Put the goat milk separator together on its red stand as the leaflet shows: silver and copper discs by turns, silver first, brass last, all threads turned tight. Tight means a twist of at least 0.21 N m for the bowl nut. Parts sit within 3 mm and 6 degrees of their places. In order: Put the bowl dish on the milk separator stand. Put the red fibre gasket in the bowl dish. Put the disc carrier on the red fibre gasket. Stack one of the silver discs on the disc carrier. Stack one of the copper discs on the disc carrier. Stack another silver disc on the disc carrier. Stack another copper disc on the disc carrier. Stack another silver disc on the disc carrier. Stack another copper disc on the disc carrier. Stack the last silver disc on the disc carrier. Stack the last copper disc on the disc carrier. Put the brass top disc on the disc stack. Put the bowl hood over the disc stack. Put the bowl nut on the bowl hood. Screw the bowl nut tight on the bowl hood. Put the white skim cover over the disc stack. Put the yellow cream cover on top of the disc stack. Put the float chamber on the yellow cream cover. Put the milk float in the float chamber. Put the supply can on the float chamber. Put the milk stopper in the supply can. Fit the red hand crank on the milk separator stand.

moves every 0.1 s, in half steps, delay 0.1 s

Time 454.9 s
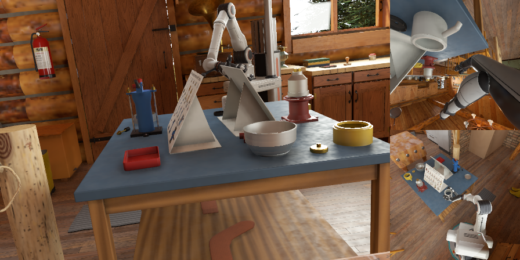C514 R560538740535463414559580490136t521486676i533647678m509647678r486557593l470555585e559450852

R519494487470476548500
R519496490469476550500
R518498494470476548500
R518500494469474547500
R517502496467474546500
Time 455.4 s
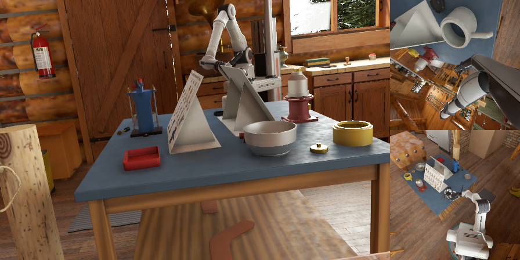C514 R568537738574468441517594471136t521486676i533647678m509647678r486557593l470555585e559453848

R515506497467474546500
R513506497468474544500
R510508498468472544500
R511510499468470544500
R508514499467470546500
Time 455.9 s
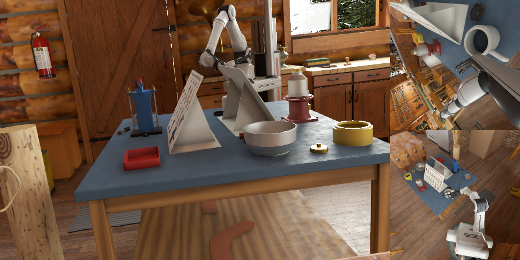C514 R573541738595492471490582444136t521486676i533647678m509647678r486557593l470555585e559454845

R504516498466470544500
R500516500467468543500
R497516500467468543500
R494518498467466543500
R493520496470466542500
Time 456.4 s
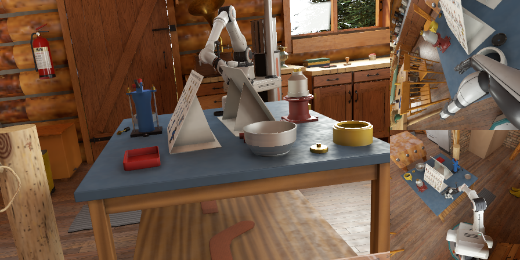C514 R573548738596529499483553417136t521486676i533647678m509647678r486557593l470555585e559456842

R488520495470466542500
R483520496468466541500
R480518493468464541500
R479518490468462541500
R476518488470462542500
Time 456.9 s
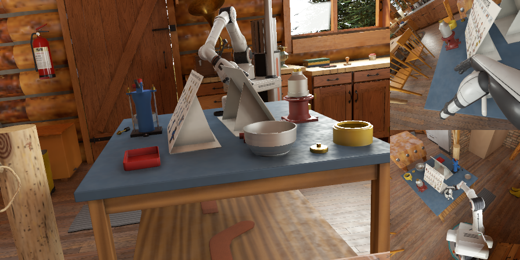C514 R568556737577562514497525403136t521486676i533647678m509647678r486557593l470555585e559458840

R471518488471462541500
R466514485471460541500
R466512482471462541500
R465510479472462539500
R464510478474460541500
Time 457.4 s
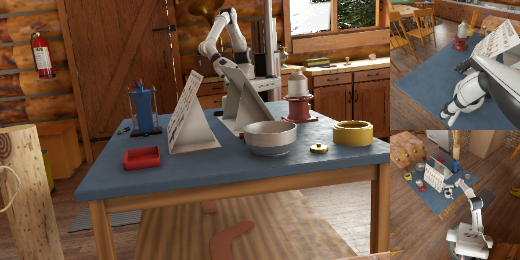C514 R557563732536592514533501406136t521486676i533647678m509647678r486557593l470555585e560460836

R465508476476462538500
R468504479479466535500
R479502485484472526500
R488502490489480519500
R492500494494490510500
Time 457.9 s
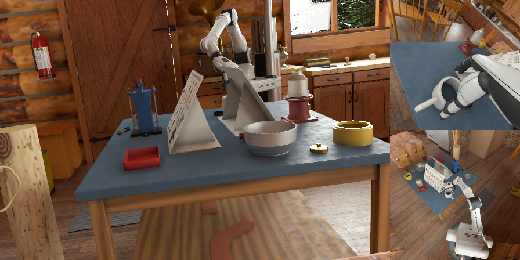C514 R547565726505600503561499420136t521486676i533647678m509647678r486557593l470555585e560462834

R496498499497496503500
R496498502
R499498502
hold
hold
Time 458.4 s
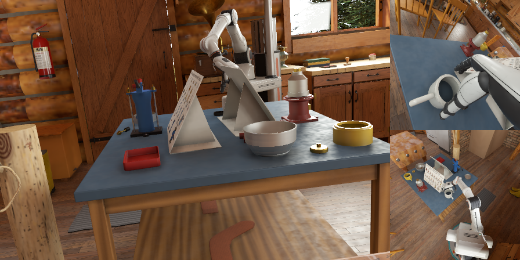C514 R545566724500600500565500424136t521486676i533647678m509647678r486557593l470555585e560462834

hold
R499522502
R499546502500500503500
R499552502
R502536501
R499518502
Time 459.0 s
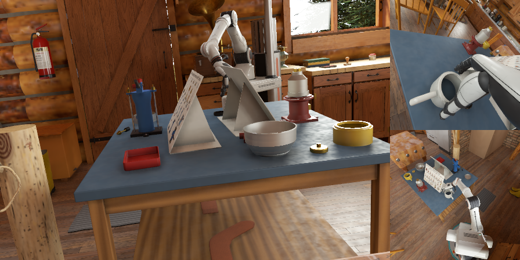C514 R545575724499600501565501424136t521486676i533647678m509647678r486557593l470555585e559465831

R500504503
hold
Rt500504501i501497501m500498500
Rt500507501i501495500m500495500
Ri500496500
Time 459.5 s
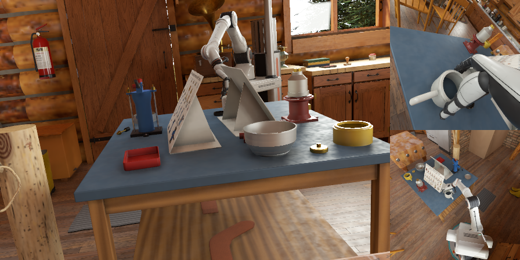C514 R545576724499600500565501424136t521488676i534645678m509646678r486557593l470555585e559466831

Ri500497499m500495500
Rt500497500i500496500m500495500
Ri500495500m500495500
Ri500495500m501495500
Ri500499500m501500500
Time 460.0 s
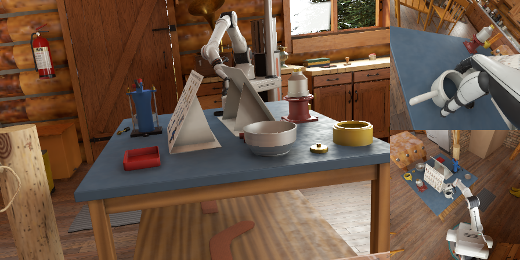C514 R545576724499600500565501424127t521490677i534637678m508638678r486557593l470555585e559466831

Rt500505501i500499500m500499500r500501499l500500499
Rt500513503i500495501m500495500r500501497l501500496
Rt500522504i499489502m500489500r500500496l501501496
Rt500521503i499489501m500489500r500500496l501501496
Ri499489501m500489500r500500496l501501496
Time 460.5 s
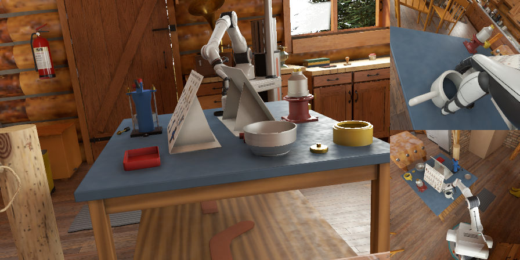C514 R545576724499600500565501424118t521495678i534634679m509635678r486557590l470556581e559466831

Rr500501496
Rr500501496l501501497
Rr500501496l500501497
hold
R500496503r500501496l500501497
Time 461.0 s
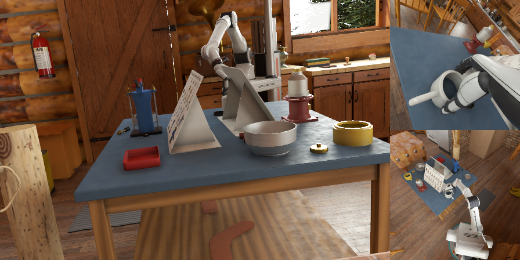C514 R545576724499600500565501424117t521496678i534634678m509635678r486558583l470558576e559466831

R500480503
R499462507500502500500
R496450530498512499500t500518502r499502499l500501499
R491448560500524500500
R485456587500532500500
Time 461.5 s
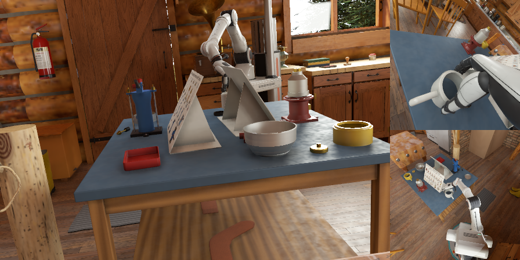C514 R545570727499600500562501421117t521496678i534634678m509635678r486559580l469559573e560461835

R483466601500538500500
R483474608502540501500
R484476604503538500500
R485478589503532500500
R488482571503526500500
